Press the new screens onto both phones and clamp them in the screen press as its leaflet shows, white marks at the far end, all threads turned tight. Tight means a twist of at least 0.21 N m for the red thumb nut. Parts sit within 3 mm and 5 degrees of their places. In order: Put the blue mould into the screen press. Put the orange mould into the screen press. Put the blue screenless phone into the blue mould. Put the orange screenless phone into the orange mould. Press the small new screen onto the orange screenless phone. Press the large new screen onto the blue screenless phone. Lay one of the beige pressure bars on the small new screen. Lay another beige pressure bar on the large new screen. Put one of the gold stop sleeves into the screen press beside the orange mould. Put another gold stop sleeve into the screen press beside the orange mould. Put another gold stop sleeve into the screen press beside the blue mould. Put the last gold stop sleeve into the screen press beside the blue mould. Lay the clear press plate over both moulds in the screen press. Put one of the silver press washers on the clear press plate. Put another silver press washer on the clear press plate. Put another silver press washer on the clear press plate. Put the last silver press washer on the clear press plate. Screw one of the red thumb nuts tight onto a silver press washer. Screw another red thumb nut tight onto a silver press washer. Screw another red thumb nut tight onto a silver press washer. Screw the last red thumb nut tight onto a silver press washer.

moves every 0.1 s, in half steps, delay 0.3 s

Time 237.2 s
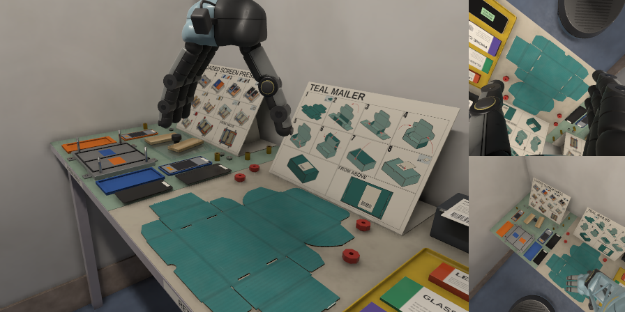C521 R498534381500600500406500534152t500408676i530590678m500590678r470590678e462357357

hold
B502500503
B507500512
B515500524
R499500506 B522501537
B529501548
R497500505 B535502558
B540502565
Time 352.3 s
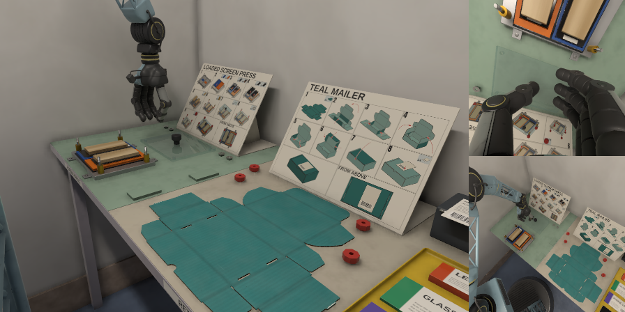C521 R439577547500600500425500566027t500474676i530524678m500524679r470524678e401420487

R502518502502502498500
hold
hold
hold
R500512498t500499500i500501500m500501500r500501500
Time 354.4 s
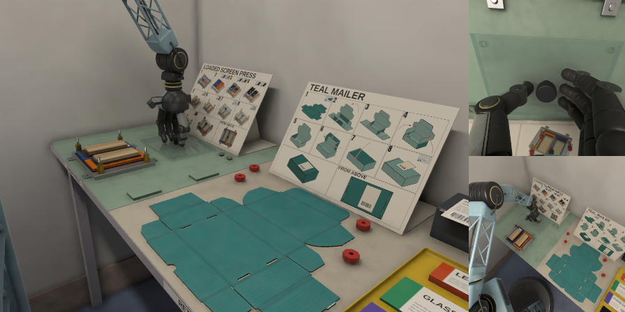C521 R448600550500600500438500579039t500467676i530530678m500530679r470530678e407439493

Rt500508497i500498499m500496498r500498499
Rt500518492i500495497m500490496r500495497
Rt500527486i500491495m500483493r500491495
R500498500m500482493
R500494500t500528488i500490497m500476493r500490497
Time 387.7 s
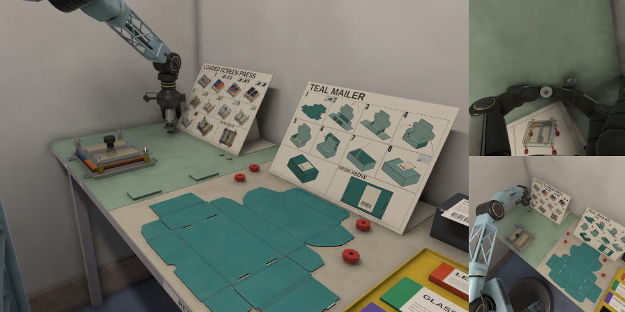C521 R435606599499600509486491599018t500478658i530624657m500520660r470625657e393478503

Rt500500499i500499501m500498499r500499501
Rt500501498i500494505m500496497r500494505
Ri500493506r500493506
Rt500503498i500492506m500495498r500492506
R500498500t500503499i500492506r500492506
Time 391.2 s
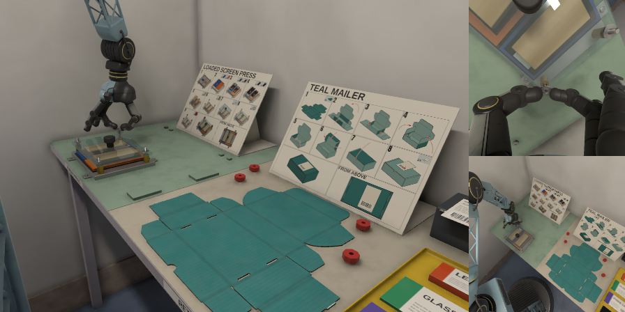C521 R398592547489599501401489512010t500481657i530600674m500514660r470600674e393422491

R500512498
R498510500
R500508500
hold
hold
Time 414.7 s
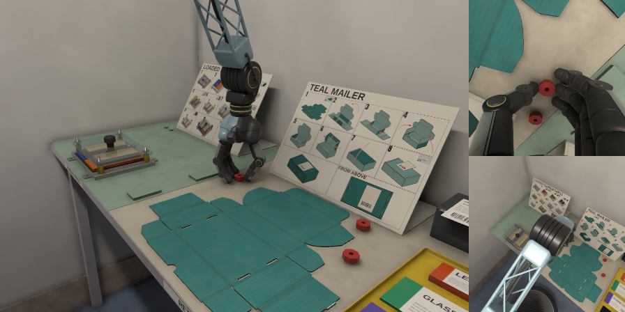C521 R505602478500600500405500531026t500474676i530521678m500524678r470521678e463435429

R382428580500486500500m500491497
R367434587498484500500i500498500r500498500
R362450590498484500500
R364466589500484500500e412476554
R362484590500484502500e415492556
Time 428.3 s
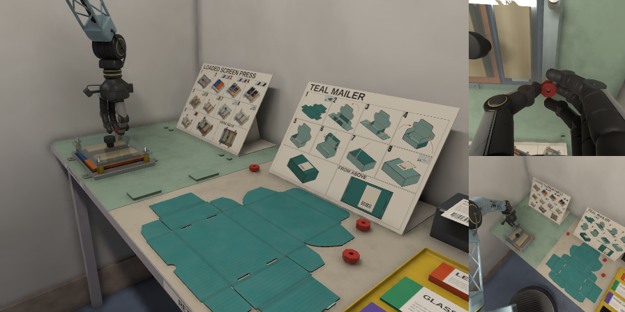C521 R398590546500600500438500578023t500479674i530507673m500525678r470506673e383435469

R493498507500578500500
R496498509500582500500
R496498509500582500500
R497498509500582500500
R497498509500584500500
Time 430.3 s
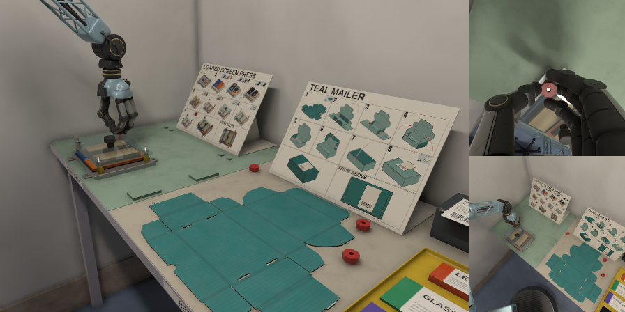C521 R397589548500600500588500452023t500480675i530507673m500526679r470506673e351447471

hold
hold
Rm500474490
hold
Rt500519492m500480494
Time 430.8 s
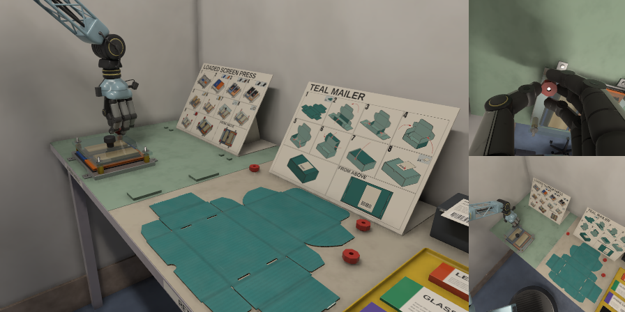C521 R398589548500600500578499437024t500479675i530507673m500526679r470506673e348449471

Rt500506498m500493498
Rt500499500m500501500
Ri500501500r500501500
Rt500500499i500502500m500501500r500502500
Rt500501499m500501500
Rt500499499i500504500m500503500r500504500
R504492499t500495499i500512502m500506499r500512502
R504480499t500490499i500518504m500508499r500519504
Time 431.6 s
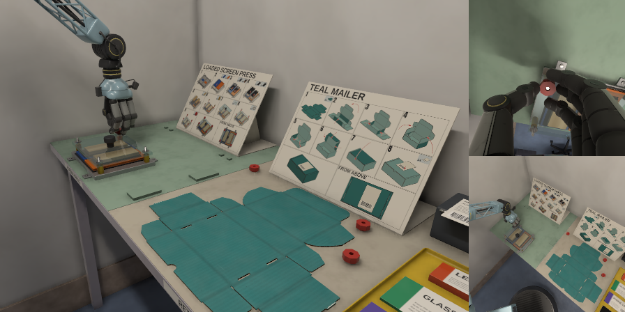C521 R398589547500600500577500436029t500475676i530508673m500527679r470507673e348448471

R508462499500498500500t500490500i500517505m500505500r500519505
R513450494500492500500t500494500i500512503m500502500r500513503
R540456485500472500500t500498501i500507502m500499500r500507502
R570472471500452500500t500501501m500497500r500504501
R598488458500436500500
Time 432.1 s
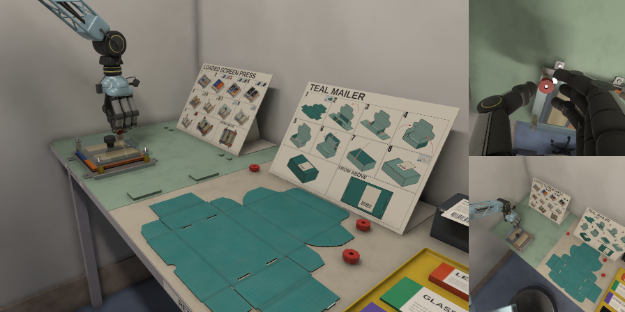C521 R399584547500600500578500437045t500466675i530526677m500535678r470526677e349443470

R609496452500430500500e585466499
R615498449500428500500i500501500
R619500448500426500500
R623498448500424500500
R626500445500424500500
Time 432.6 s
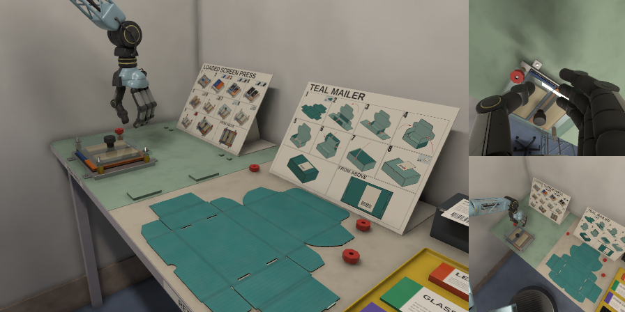C521 R420579538500600500598500479042t500466676i530530678m500532678r470531678e367434469

R623498448500424500500
R625500447500424500500
R626500445500422500500
R630498444500420500500e614496467
R632498444500418500500
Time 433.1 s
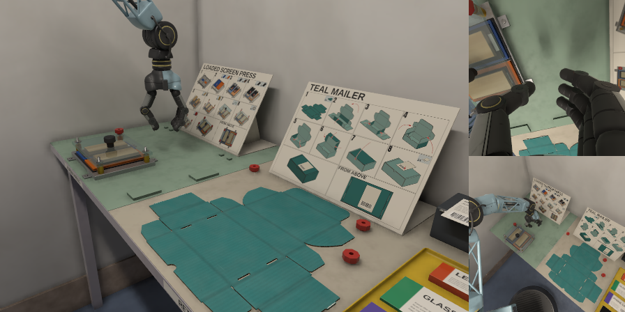C521 R450579525500600500590500544042t500466676i530531678m500532678r470531678e397428465

R634500442500416500500
R639500439500416498500
R641502438500414498500
R636512441502414500500
R628528445502416500500
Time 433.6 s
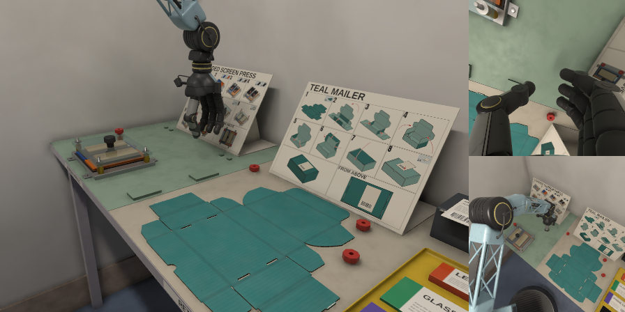C521 R487579509500600500531500595042t500466676i530531678m500532678r470531678e427428454

R601550453500432500500
R568560470500452500500
R532552486500474498500
R513532496502488498500
hold
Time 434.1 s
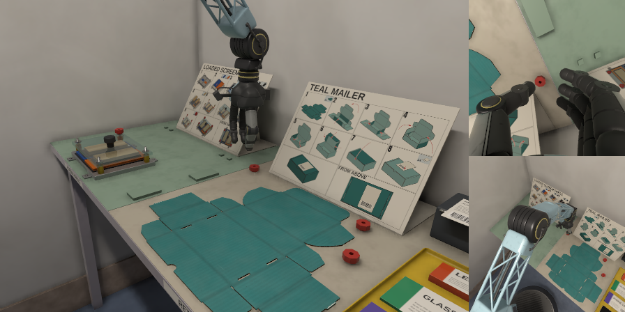C521 R514586497499600500471500596042t500466676i530531678m500532678r470531678e452439442

R498504500
hold
hold
hold
hold
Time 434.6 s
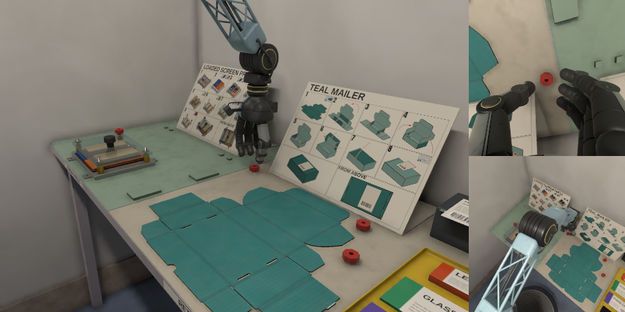C521 R517593496500600500464500593042t500466676i530531678m500532678r470531678e454443441

R500510500
R498520500
R498530498
R500532500
R500532498
R500526500
R500518500
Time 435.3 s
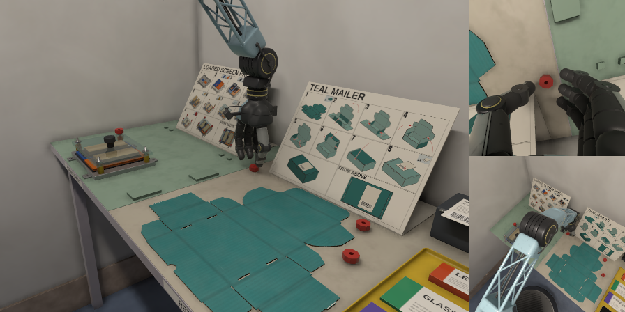C521 R517597496500600500464500593042t500466676i530531678m500532678r470531678e455447442

R500512500
hold
R500502500
hold
hold
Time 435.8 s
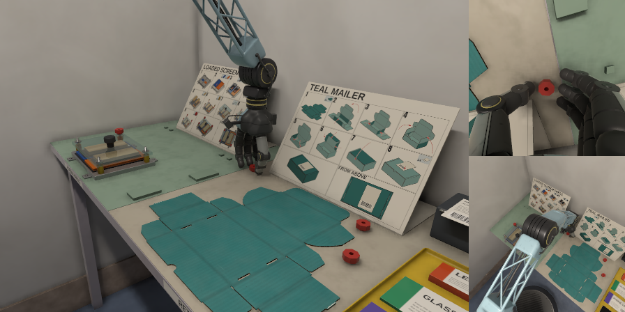C521 R517602496500600500464500593042t500466676i530531678m500532678r470531678e456451442

Rt500504500i500496500m500496500r500496500
Rt500507500i500493500m500492500r500493500
Rt500511500i500490500m500489500r500495500
Rt500506500i500495500m500494500r500494500
Rt500506500i500495500m500495500r500495500
R498500500t500503499i500500499m500498499r500498500
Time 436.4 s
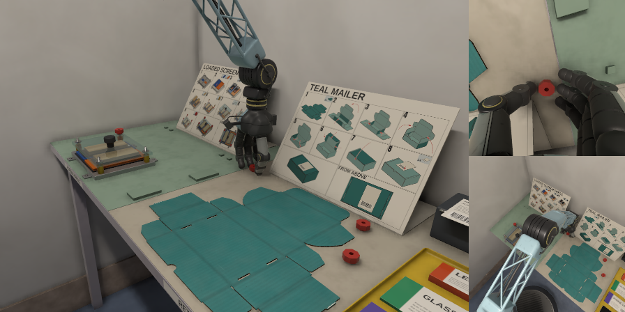C521 R517602496500600500464500593031t500471676i530525678m500525678r470526678e456451442

R498496500t500506497i500498499m500496498r500498499
R496490501t500509496i500497498m500494497r500498498
R484474503500494500500t500508497
R462458505500484500500t500508498i500497500m500491498r500497499
R421440510500468500500t500507498i500498500e457418508
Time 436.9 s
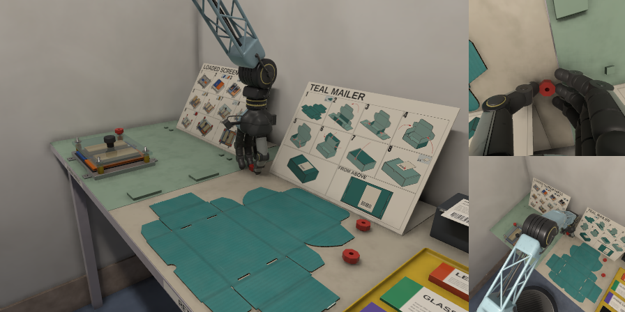C521 R517601496500600500464500593025t500476675i530521677m500525678r470521677e455450442

R381428515500456500500
R347426519498446500500m500489497
R335434519498442500500i500499500
R329454520498440500500
R329472520498440500500
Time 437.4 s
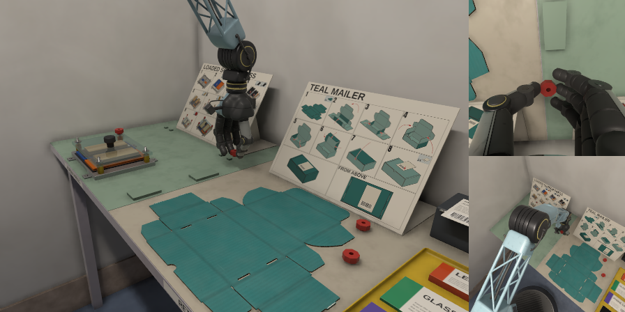C521 R490585499500600500434500575025t500477675i530518677m500525679r470519676e444429443

R327488521498440500500
R333496520498442502500
R347500517498446502500
R373500515500452502500e440484519
R414500509500466500500e458490514
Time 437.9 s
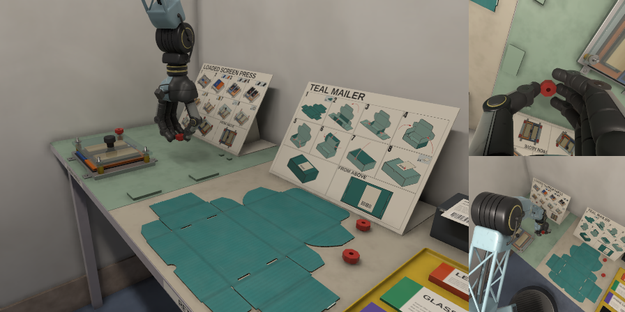C521 R452580504501600500407501537025t500477675i530517677m500525679r470518676e425413447

R452500506500480500500e479496506
Re498500500
R496500501
hold
R500500500500500502500
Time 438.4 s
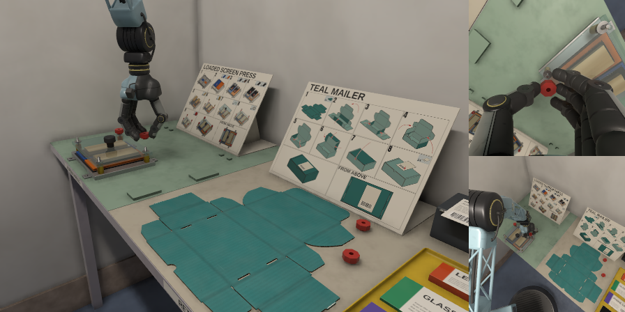C521 R432580506501600500401501511025t500477675i530517677m500525679r470518676e416411450

hold
Rt500505499m500488496r500499500
R501504494501500504500
R503512483502500512500
R508518478502500514500
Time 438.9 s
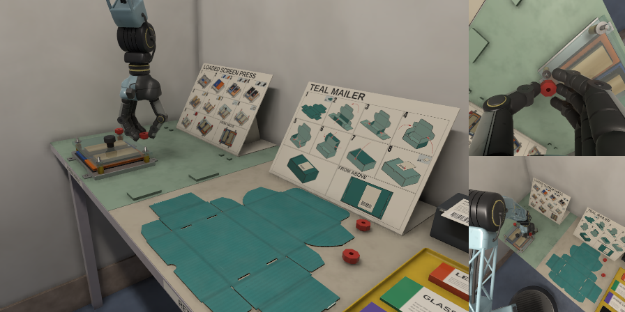C521 R432580506500600500401500511025t500477675i530517677m500525679r470518676e417411449

R508520486
R500518498
R496516503
R500512502
R502510502
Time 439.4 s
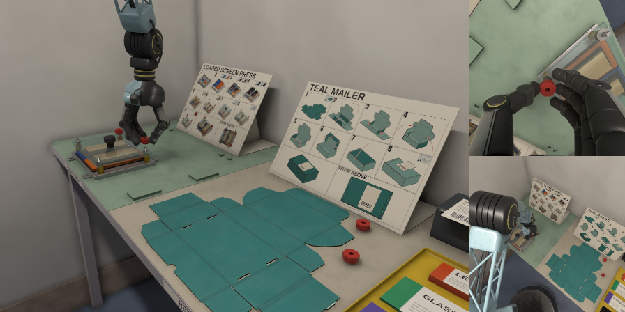C521 R433584503493600501401493511025t500476675i530517677m500524678r470518676e426414447

R500510502
R500510502
R500510500500514500500
R500510498500536500500
R497508496500566500500
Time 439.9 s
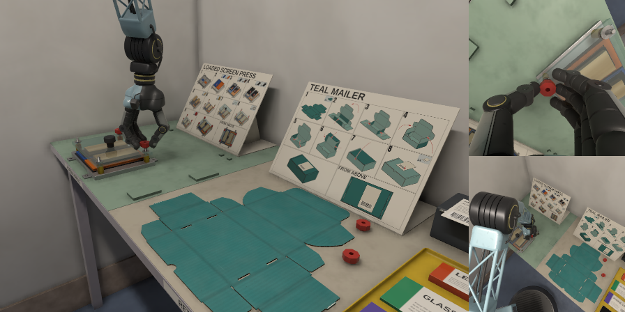C521 R433587504493600501401493511025t500476675i530517677m500524678r470518676e426417448

R497504496500596500500
R497500496500616500500e437490523
R497502496500624500500
R497502496500612500500
R498500498500588500500
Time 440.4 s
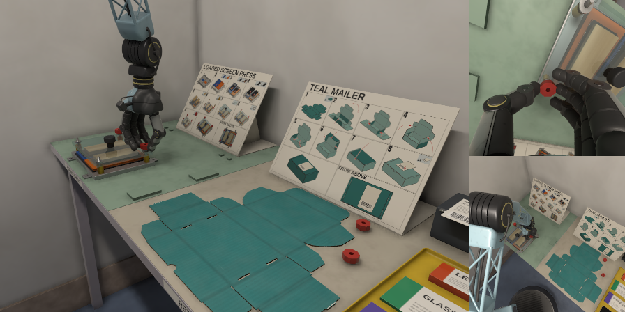C521 R433589503495600505427493568025t500477675i530517677m500525678r470518676e418416452

R498500498500558500500
hold
R500500500500506500500
hold
hold
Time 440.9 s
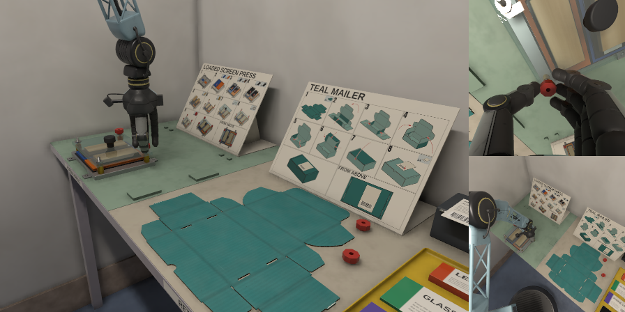C521 R432588503499600507486493599025t500477675i530517677m500525678r470518676e407415456

R464498527492500499500t500503499m500494498e457512520
R436496552486500499500t500501500m500499500e428520531
R444496571487500498500t500501499i500501500m500502500r500501500e441528531
R494498570m500506501e480530522
R552500543t500498500i500506501m500505501r500505501e522528510
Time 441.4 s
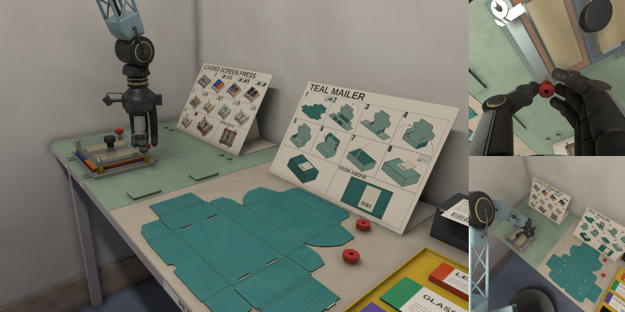C521 R426588507499600502486498599026t500472677i530517677m500521677r470518676e400417458

R581500520t500493500i500510501m500507500r500509501e547522500
R573500489t500491501i500511501m500506500r500511501e551508489
R548502463t500489501m500504500e540492485
R497500452m500501500r500505501e512478486
R450498458t500497501e480472491
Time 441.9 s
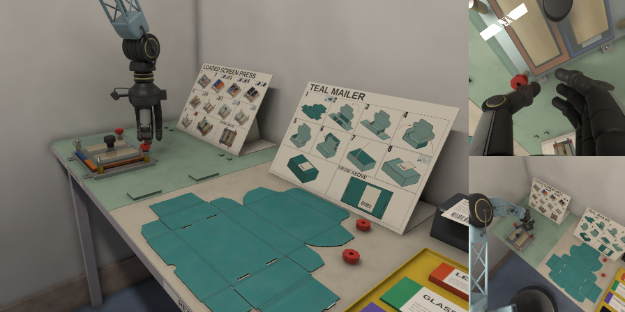C521 R437588515500600499486501599036t500471675i530527678m500531678r470527677e404422461

R420500482t500499500i500501500e454480502
R410500510t500504500m500499500e443492510
R449500542500500500500t500508499e458510516
R497500553t500508499
R550500542t500503499
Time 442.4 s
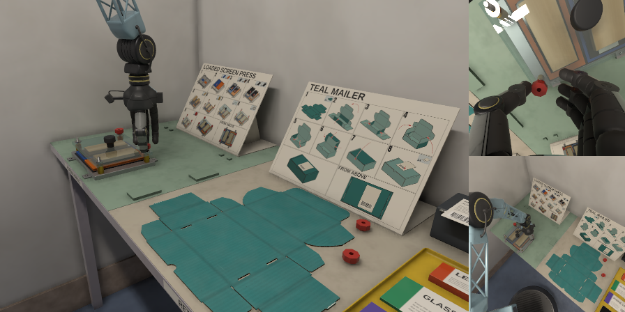C521 R426588508500600500486500599047t500461677i530530678m500531678r470530678e399418459

R581500522
R583502487
R554504460t500494502
R495500450t500495501
R450498458
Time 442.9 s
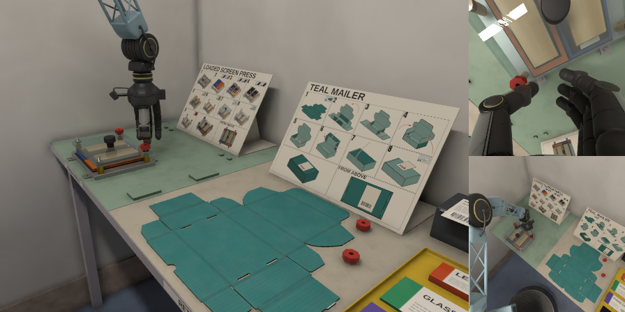C521 R436588516500600499486501599036t500471675i530530678m500530678r470530678e404422461

R422500482t500499500
R410502510
R445500542t500507499
R495500554t500508499
R552500541t500504499
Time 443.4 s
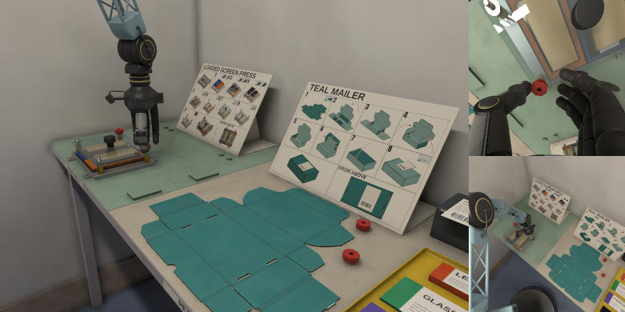C521 R424588510500600500485500599044t500463676i530530678m500530678r470530678e400418459

R581500520t500501500
R583502487
R554502460t500493502e538492485
R497500450e506478487
R450498458t500498500e476472492
